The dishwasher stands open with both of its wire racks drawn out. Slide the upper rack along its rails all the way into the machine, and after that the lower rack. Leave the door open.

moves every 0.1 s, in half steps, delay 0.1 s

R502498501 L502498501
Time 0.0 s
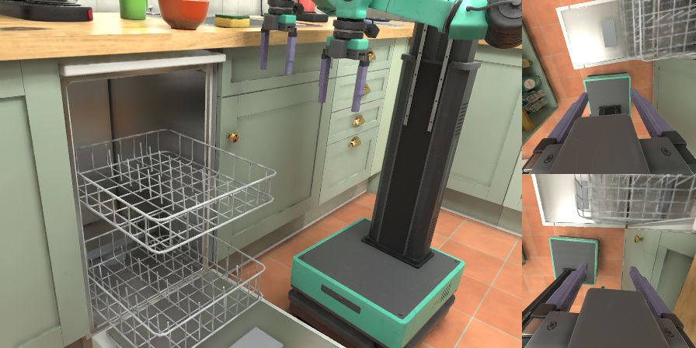C523 R518546537500600500429500570080e568498590 L553553480500600500429500570080e622500457

R502502501 L502502501
R502512501e500514500 L502512501e500514500
R502526501e500530500 L502526501e500528500
R502536501e500540500 L502538501e500540500
R502546501e500542500 L503546499e502542501
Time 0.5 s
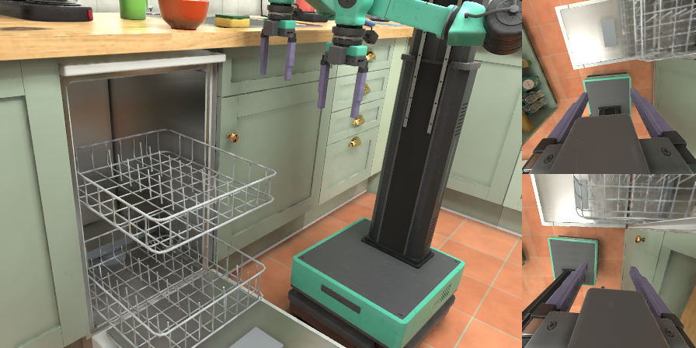C523 R518550537500600500429500570080e568501590 L552557480500600500429500571080e622503457

R502550501e502542501 L502550501e502544501
R503546499e502542501 L502548501e502542501
R503542499e500540500 L502542501e500542500
R502540501e500540500 L502538501e500540500
R502536501e500540500 L503536499e501540498
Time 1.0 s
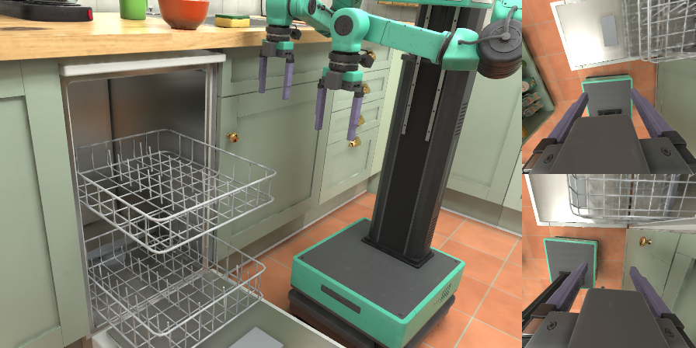C523 R518563537500600500429500570080e568513590 L553570480501600500429500571080e622514457

R502534501e500540500 L502536501e501540498
R502536501e500540500 L502536501e500540500
R502540501e500540500 L502538501e500540500
R502540501e500540500 L502540501e500540500
R503538499e500540500 L501540498e500540500
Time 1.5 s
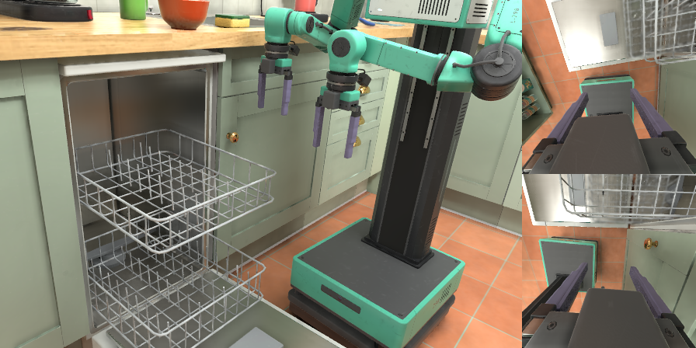C523 R518575537500600500429500570080e569526590 L553582480500600500429500571080e623527457

R503536499e498540499 L501538498e500540500
R502532501e498540499 L502532501e500540500
R502522501e498540499 L502522501e499538497
R502510501 L502510501
hold
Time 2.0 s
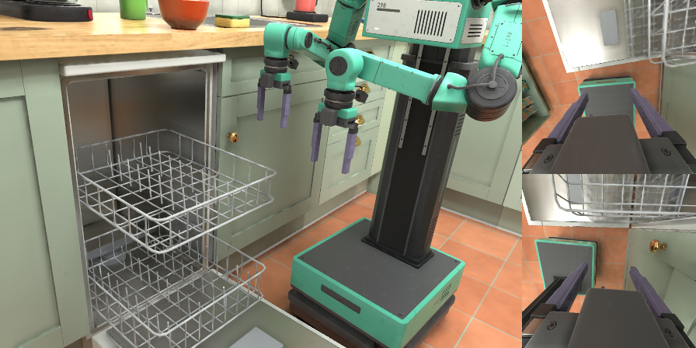C523 R518583537500600500429500570080e568536590 L553590480500600500429500571080e622537456

hold
hold
hold
R502502490499500502460 L508500495
R502504475499502502460 L518500485
R502508454497502503460 L534500472
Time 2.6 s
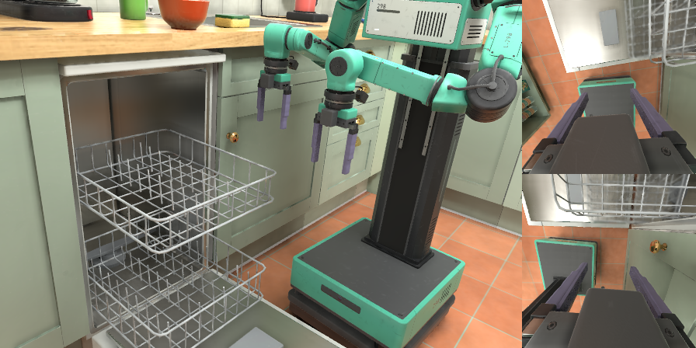C523 R518583536499600500429500571062e567536589 L554590479500600500429500571080e624536456

R503510433496502505460 L548502462
R504510412495504507462 L557502455
R503510397495506507500 L560502451
R501510390493506508500 L552500457
R501512390493506508500 L539500467
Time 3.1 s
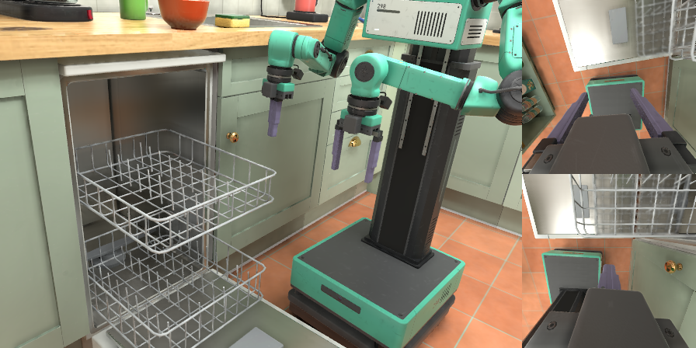C523 R519586514495600497432499573000e560542574 L567590468500600500429500571080e640534449

R499514391491506507500 L527500478
R496516392491506507500 L516500486
R492520391491506507500
R489526394492506510500
R483536400490506511500 L502500501
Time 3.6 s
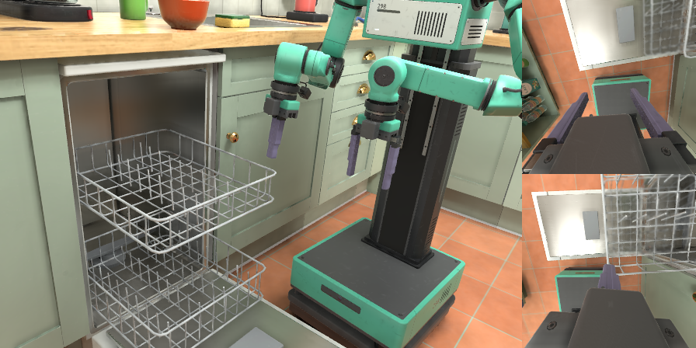C523 R517591484487599492436498577000e555545553 L572590463500600500429500571080e644533448

R474546406490508511500
R464554423487510512500
R458558446486510514500
R454548479487508512500
R452532508490508511500
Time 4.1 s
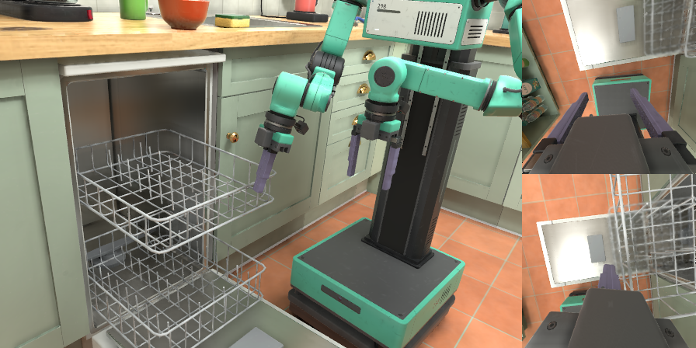C523 R508605464475596485443498582000e552542540 L572591463500600500429500571080e644533448

R452516527494508511500
R454506539499508508500
R441500553505508510500
R426498565506510513500
R419496573508512513500
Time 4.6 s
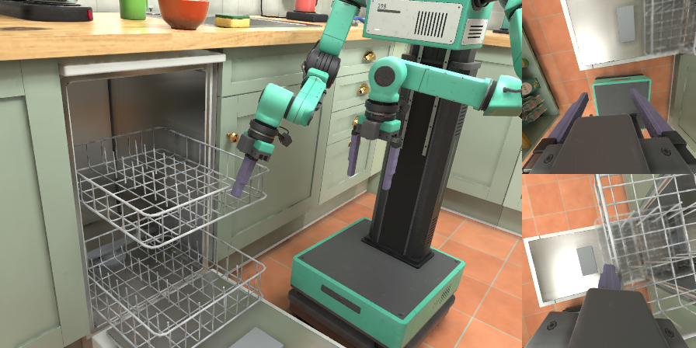C523 R493608473465593486449493586000e549542546 L572591463500600500429500571080e644533448

R416494574510514514500
R415494576509514516500
R413494575509514516500
R415494578509514516500e468488518
R415494576509514516500
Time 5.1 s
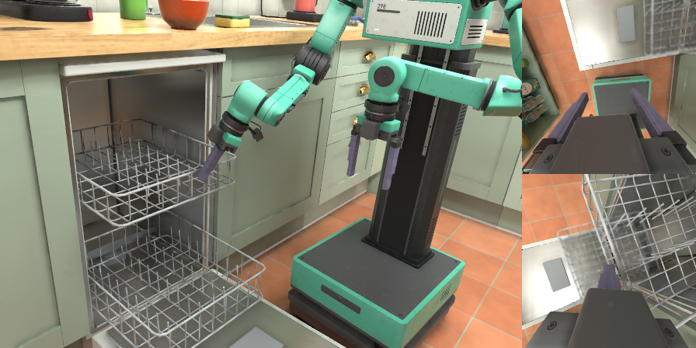C523 R470607493451587499463480591000e542540551 L572591463500600500429500571080e644533448

R419496573508512513500
R424494568508512513500
R434494559506510513500
R443494552507508511500
R455496541505508508500
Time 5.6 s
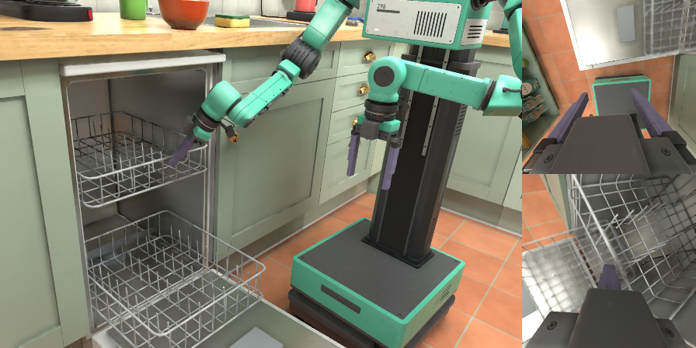C523 R449606511442580511476470592000e535536552 L572591463500600500429500571080e644533448

R464496534504506508500
R475496523502504505500
R483496517503504503500
R487498512501502503500
R490498509
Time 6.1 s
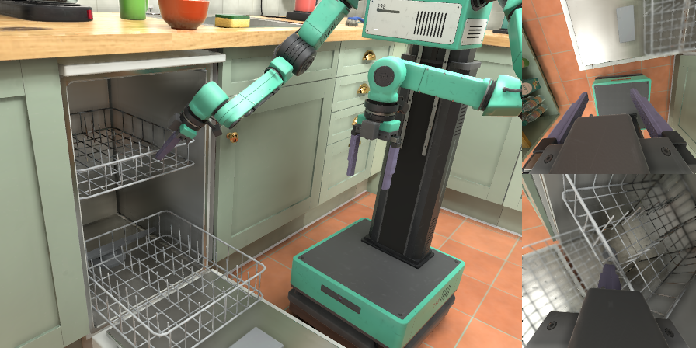C523 R441606519439577517482466592000e532534550 L572591463500600500429500571080e644533448

R492498510501502503500
hold
R493498508
hold
hold
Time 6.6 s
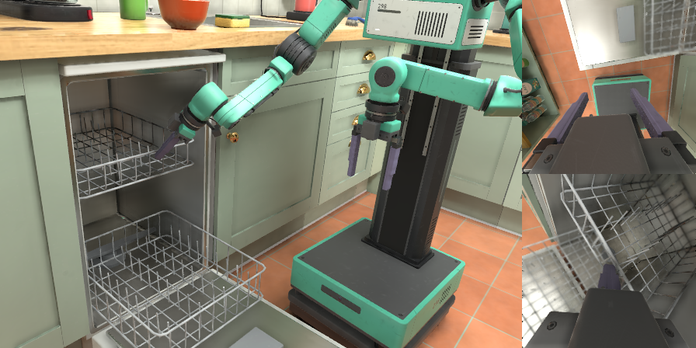C523 R441606519438577517482466592000e532534550 L572591463500600500429500571080e644533448

hold
L501498503
hold
L499498502
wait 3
R499500502500498500500
R509504493498498499500
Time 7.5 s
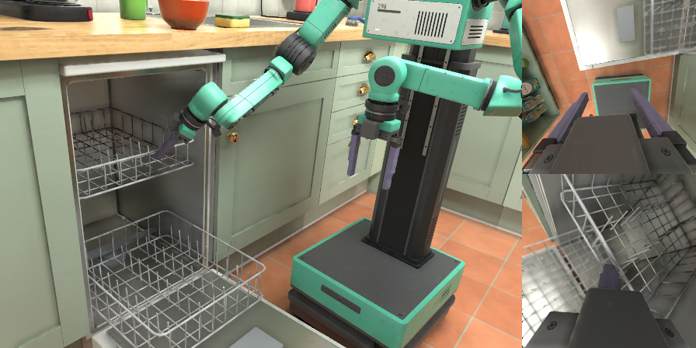C523 R441606519438577517482466592000e532534550 L572590463500600500429500571080e644533448

R527510473494496498500
R549512454492494499500
R566514441490492498500 L504498501
R576518432487490495500
R579518428487490495500
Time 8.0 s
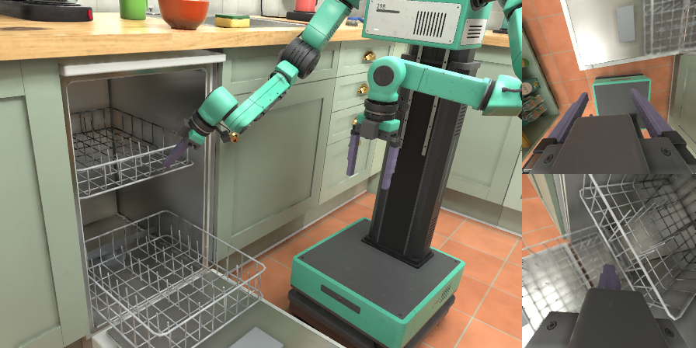C523 R450609510439579510478471593000e537538551 L572590463500600500429500570080e644533448

R581518427487490495500e530514500
R583518430487488495500 L500500500
R584516432487488495500
R585516431487490495500
R585514431487490495500
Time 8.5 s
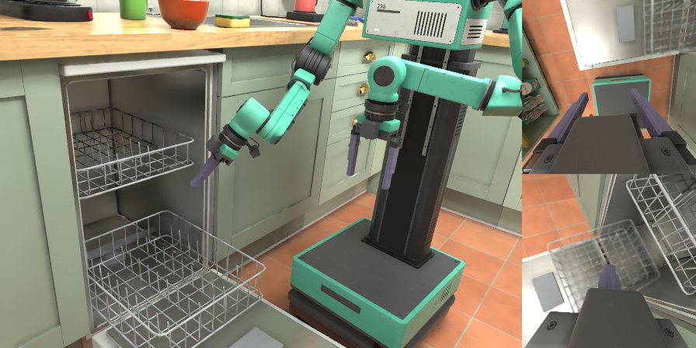C523 R474615488443582492466485593000e548542550 L572590464500600500429500571080e644533448

R586512433487490495500
R587512436487488495500
R583510436487488495500
R579508441487490495500e522504491
R566504452487492495500
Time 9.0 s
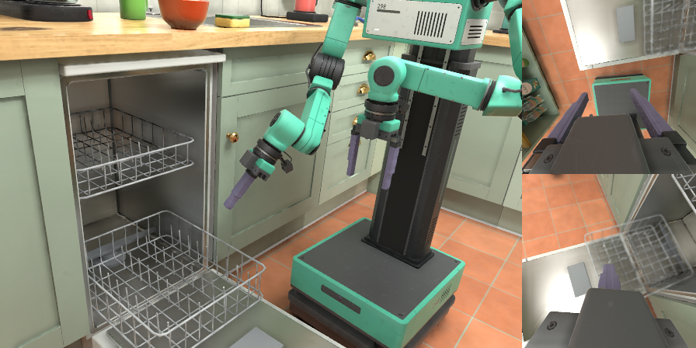C523 R497618470448582477457498590000e556544546 L572590463500600500429500571080e644533448

R551504463491492497500
R535502474492494497500
R522500487
R511500493498498499500
hold
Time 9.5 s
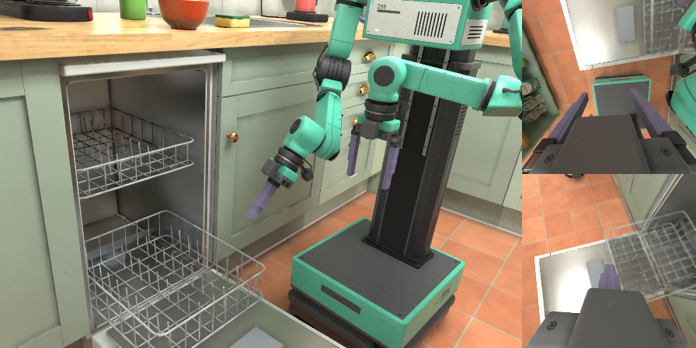C523 R508619462451582469453505588000e559545545 L572590463500600500429500571080e644533448

hold
hold
hold
R501498503
R501496503
hold
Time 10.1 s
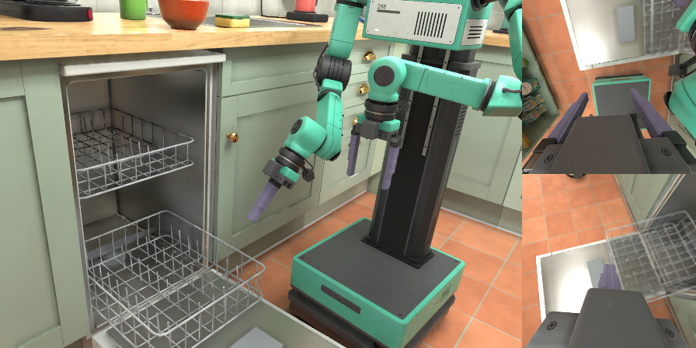C523 R508619462451581469452505588000e559545545 L572590463500600500429500571080e644533448

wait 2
R501500503 L502500501
R502506501e498508499 L502506501e499504496
R500516500e498518499 L501516503e499514496
R500526500e498528499 L499526502e499526497
R499534502e500536500 L500534500e498536499
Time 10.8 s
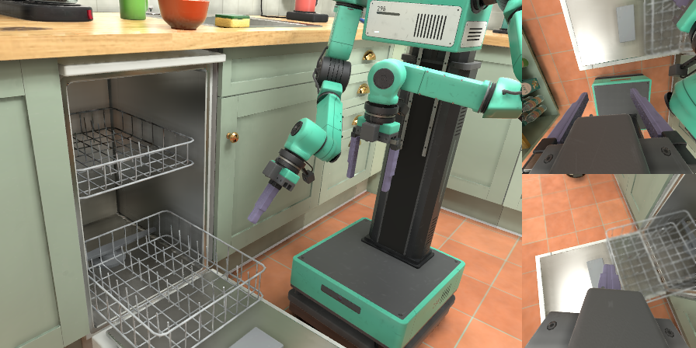C523 R508622462451581469452505588000e559548545 L572593464500600500429500571080e644536447

R499542502e501540498 L500542500e500542500
R502548501e499540496 L502548501e501544503
R502550501e500540494 L502550501e501542503
R500542500e499540496 L500544500e500540500
R500538500e498540499 L499538502e498540499
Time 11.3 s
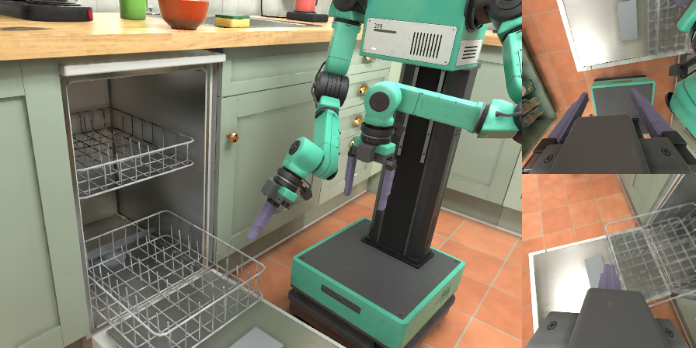C523 R508633462451581469452505588000e559557545 L572605463501600500429500571080e644545447

R500538500e498540499 L499538502e500540500
R499536502e500540500 L501538503e500540500
R500538500e500540500 L502538501e500540500
R502538501e500542500 L502538501e500540500
R502540501e500542500 L500540500e500542500
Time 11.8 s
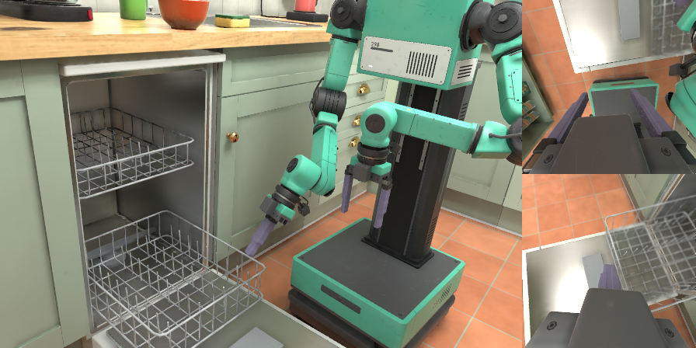C523 R508644462451581469452505588000e559568545 L572616464500600500429500571080e644556447

R499538502e500542500 L500538500e500542500
R499540502e500542500 L499540502e500542500
R502542501e501542498 L499542502e500542500
R502540501e500542500 L500540500e500542500
R500538500e500542500 L502538501e500540500
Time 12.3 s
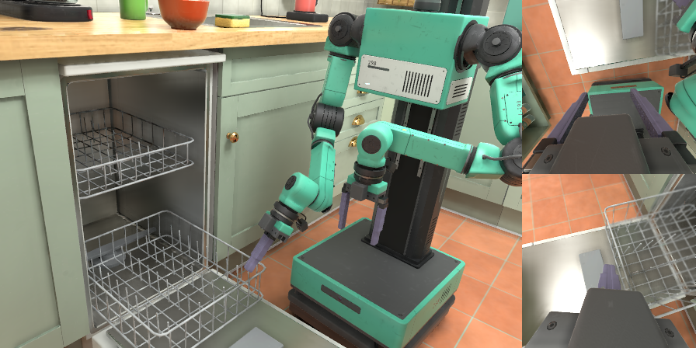C523 R508657462451581469452505588000e559582545 L572629463500600500429500571080e644570447

R499540502e500540500 L501540503e500540500
R500538500e500540500 L500538500e500540500
R500538500e498540499 L500540500e500540500
R500538500e500540500 L502538501e500540500
R502538501e500540500 L502538501e500540500
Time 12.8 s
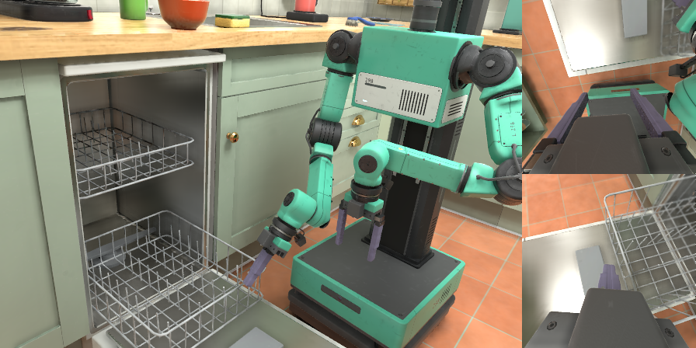C523 R508668462451581469452505588000e559593545 L572640463500600500429500571080e644581447

R502538501e500540500 L499538502e500540500
R499538502e500540500 L499538502e498540499
R499538502e500540500 L500538500e500540500
R500536500e500540500 L500536500e500540500
R500530500e501542503 L502530501e501538498
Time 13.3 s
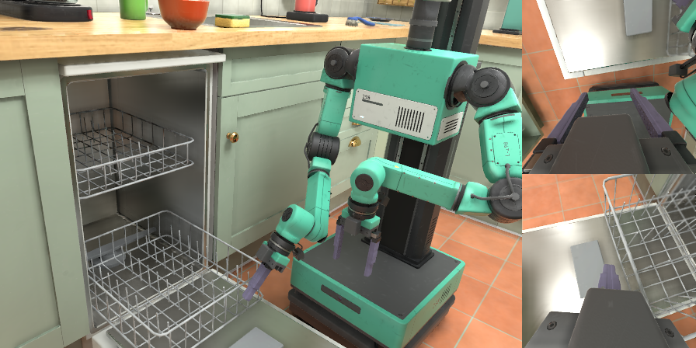C523 R508679462451581469452505588000e559604545 L572650463500600500429500571080e644592447

R502520501e501534504 L500520500e499532497
R502510501e499518502 L500510500e499516497
hold
hold
R493498508500502500500
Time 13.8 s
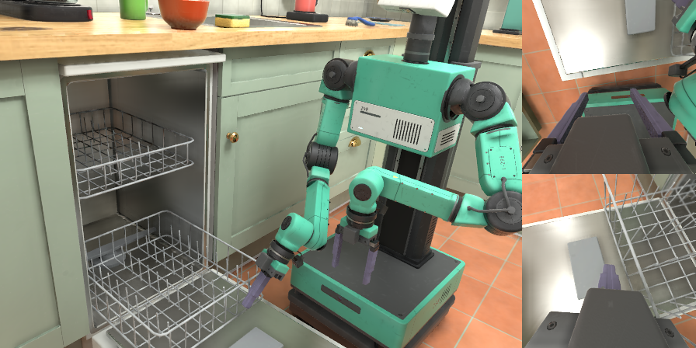C523 R508683462451581469452505588000e559609546 L572654463500600500429500571080e644596447

R484498515500504500500
R472500524501506503500
R463498531501506503500
R457498538501508503500
R453498543501510503500
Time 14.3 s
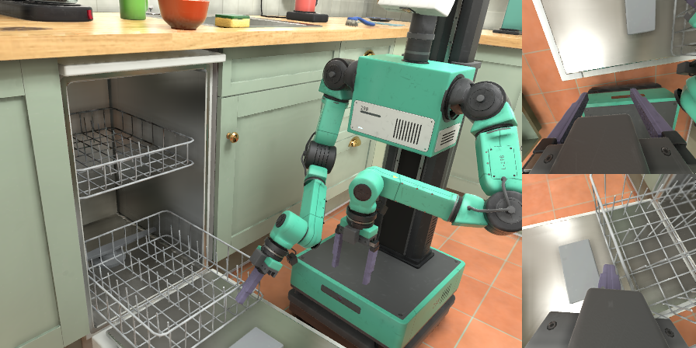C523 R501683468449581471456504590000e557609549 L572654463500600500429500571080e644596447

R437498556502512505500
R428496563502512505500
R419494571504516506500
R417496572504516506500
R417496572504516506500e466492518
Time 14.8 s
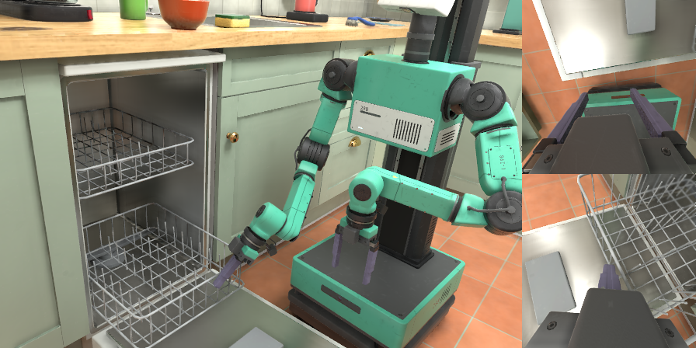C523 R485682482444580479466501594000e553608553 L572654464500600500429500571080e644597447

R419494573502516505500e467490516
R419494573502516505500e469488508
R419494571504516506500e470488502
R422496568504514506500
R429496562502514505500
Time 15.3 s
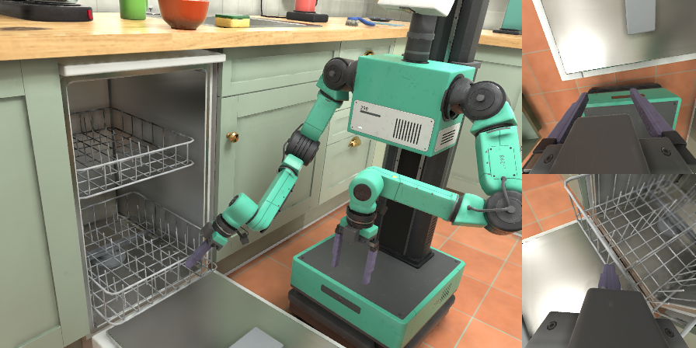C523 R460682503437577491481496598000e543605557 L572654464500600500429500571080e644597447

R440494555503512503500
R450494546503510503500
R459496536501508503500
R468496529501506503500
R477496522501504503500
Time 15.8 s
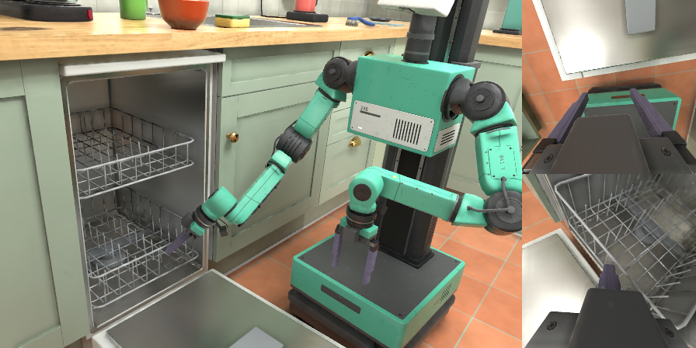C523 R445681516435576499491494599000e537602554 L572654464500600500429500571080e644597447

R481498517501504503500 L502500501
R487498512
R491498507500502500500
R496498505
R496498505
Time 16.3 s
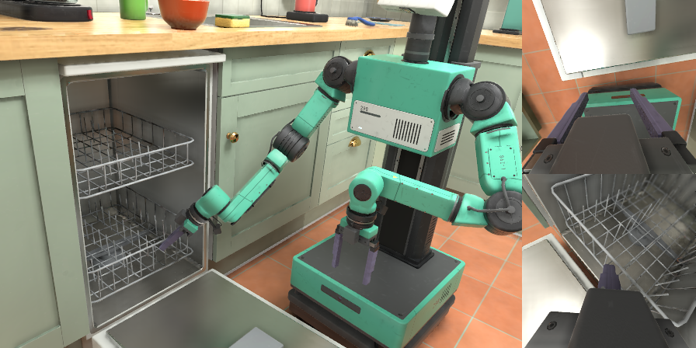C523 R442681519434575501493493600000e536601552 L572654464500600500429500571080e644597447

hold
hold
R503498499
R509498493499500502540
R525496477500498500540
R541494464500496500540
